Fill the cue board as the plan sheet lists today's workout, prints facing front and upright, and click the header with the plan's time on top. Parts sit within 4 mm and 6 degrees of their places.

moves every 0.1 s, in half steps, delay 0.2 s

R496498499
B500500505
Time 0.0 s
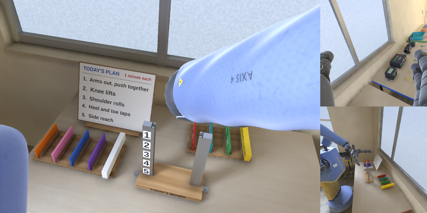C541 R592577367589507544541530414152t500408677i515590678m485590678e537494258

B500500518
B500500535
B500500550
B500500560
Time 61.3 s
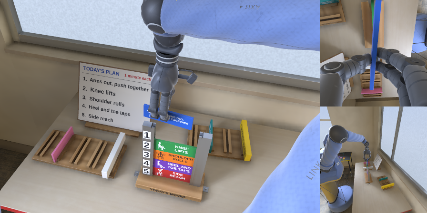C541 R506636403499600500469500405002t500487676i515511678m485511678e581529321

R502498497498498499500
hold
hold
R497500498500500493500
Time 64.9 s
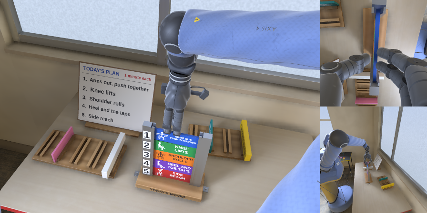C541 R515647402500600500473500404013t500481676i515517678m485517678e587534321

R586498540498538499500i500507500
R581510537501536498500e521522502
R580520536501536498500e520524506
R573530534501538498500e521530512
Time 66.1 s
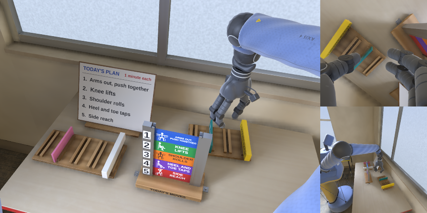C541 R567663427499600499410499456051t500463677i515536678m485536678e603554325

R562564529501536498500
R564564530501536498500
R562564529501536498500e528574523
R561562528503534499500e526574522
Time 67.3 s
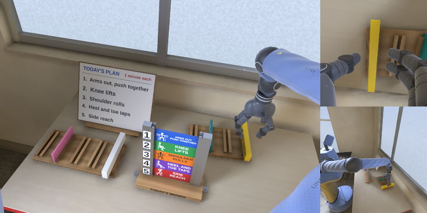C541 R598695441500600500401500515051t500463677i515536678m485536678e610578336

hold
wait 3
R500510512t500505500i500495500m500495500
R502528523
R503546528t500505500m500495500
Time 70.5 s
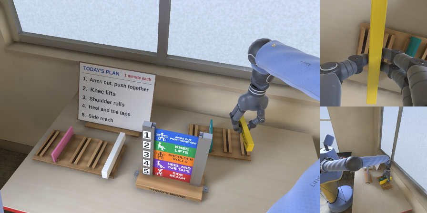C541 R588686443500600501400500494015t500482676i515520678m485519678e609577337

R432428462499464502500e488458482
R432426462499464502500e486456481
R431426459497464501500e485458483
R431426459497464501500e474442481
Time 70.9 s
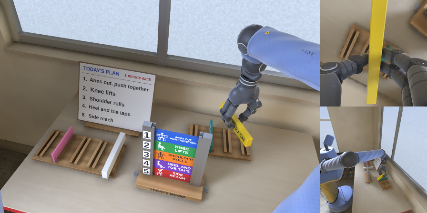C541 R572669433500600501407500464015t500482676i515520678m485519678e607564330

R430428461499462502500e465430477
R430426461500462500500e469440477
R431430459497464501500e476456482
R431438459497464501500e479462484
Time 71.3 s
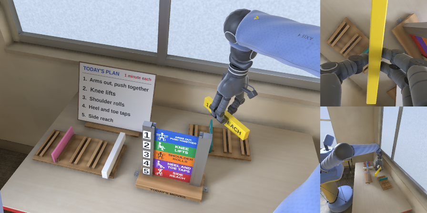C541 R560656426500600501418501442015t500482676i515520678m485519678e602553325

R427444459499464502500e481466485
R425450458499464502500e483470486
R422458456499464502500e481474490
R418468453499464502500e481476492
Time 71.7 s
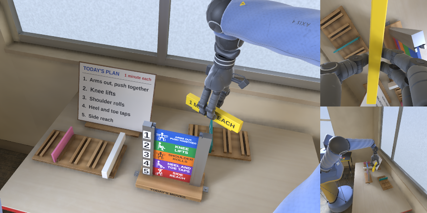C541 R544643417500600501437501422015t500482676i515520678m485519678e597544320

R417474452498464499500
R418482453500464500500
R420490454499466502500
R439496465499476502500
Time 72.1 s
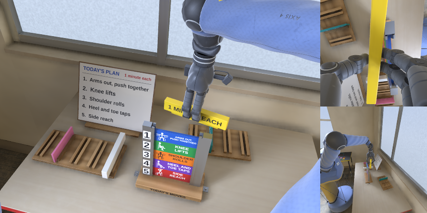C541 R527637407501600501461501408015t500482676i515520678m485519678e592537318

R459498475499484502500
R477498487
R491498496499498502500
hold
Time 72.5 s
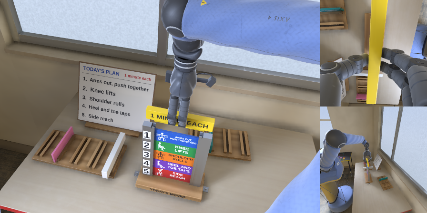C541 R516636400501600501476501403015t500482676i515520678m485519678e590534318

hold
R498506499499498502500
R498516499t500531484i500474488e506508506
R498520499
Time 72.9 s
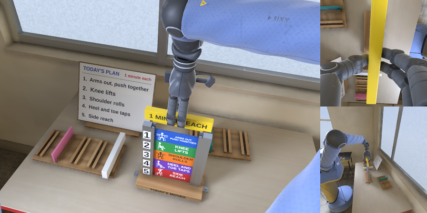C541 R515637400500600500477500403015t500482676i515520678m485519678e590535319

R497518498
R497516498
R498512499
R498510499
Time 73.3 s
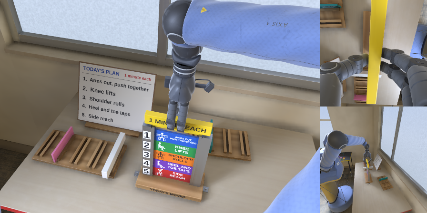C541 R515642400499600500478500403015t500482676i515520678m485519678e590536320

R497510498
R497510498
R498516499
R498520499
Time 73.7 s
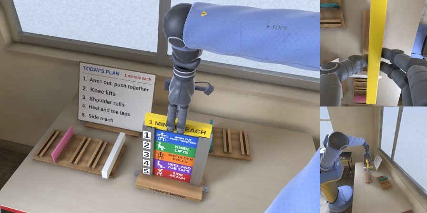C541 R516644400499600500478500403015t500481676i515519677m485519678e591537321

R498522499t500532483i500476490
hold
R497522498
hold
hold
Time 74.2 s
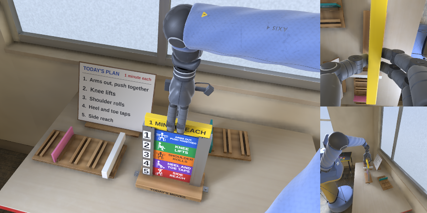C541 R516644400499600500478500403015t500482675i515520677m485519677e592538322

R497514498
R497506498
R497500498
R497494498501500498500
R497494498
R497494498
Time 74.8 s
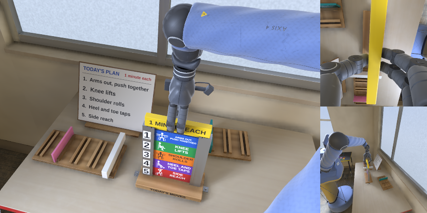C541 R516644400499600500478499403015t500482675i515520677m485519678e591538322

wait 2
R497496498t500517493i500487495m500486495
Rt500501500i500499500m500499500e499498497
R497482498t500499500i500501500m500501500
R497462498t500498500i500503500m500503500
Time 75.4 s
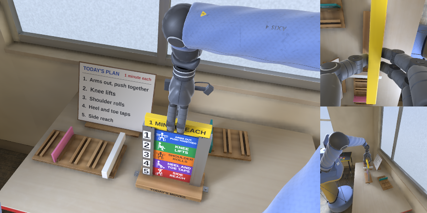C541 R516644400500600500478500403016t500481676i515520677m485520678e591537321

R497438498503500499500t500497499i500503499m500503499
R497426493507500500500t500492500i500508500m500508500e494474462
R497432486517500497500t500483500i500516500m500515500
R496444481527500496500t500477500i500522500m500522500
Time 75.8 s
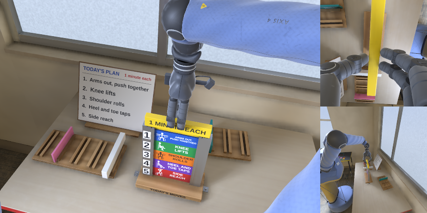C541 R515636400500600501478501403021t500478676i515523677m485522678e590534318

R495458478531500496500t500482500i500517500m500517500
R497468476533500498500
R494470477533500498500
R494470477533500498500e528504439
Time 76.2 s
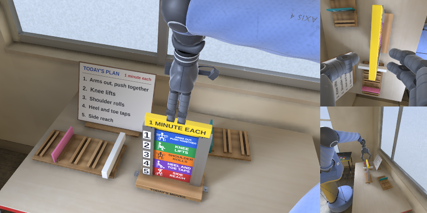C541 R515624397502598518478518404062t500457676i515542678m485542678e593531305

R494470477532500495500e524504442
R495472475532500495500e525510447
R495476478528500497500e525512454
R497478483523500498500e521510461
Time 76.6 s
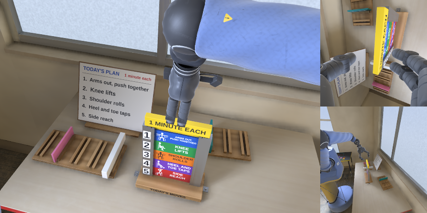C541 R515618393504591542478542412069t500454676i515545678m485545678e599531293

R497488491513500499500
R496494495
hold
R496498499500500500500
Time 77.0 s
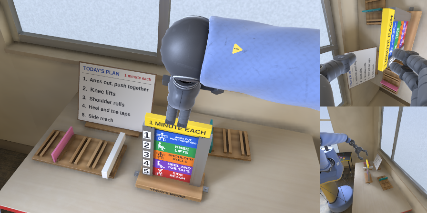C541 R515614389506582557479557420069t500454676i515546678m485545678e601532285

R497498498
hold
hold
hold
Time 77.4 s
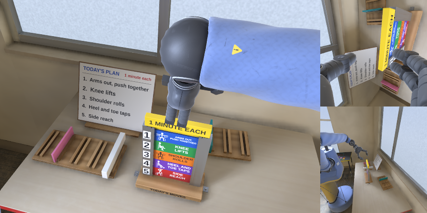C541 R515613389506582557479557420069t500454676i515546678m485545678e601532285

hold
hold
hold
hold
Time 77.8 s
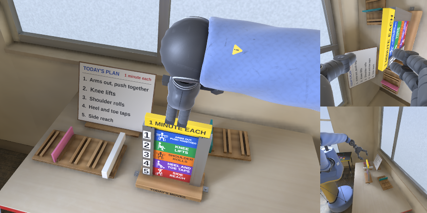C541 R515613389506582557479557420069t500454676i515546678m485545678e601532285

hold
hold
hold
hold
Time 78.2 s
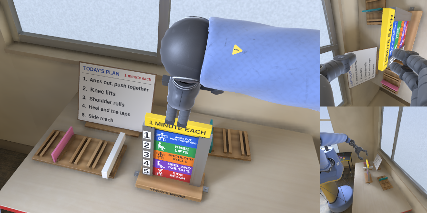C541 R515613389506582557479557420069t500454676i515546678m485545678e601532285

done
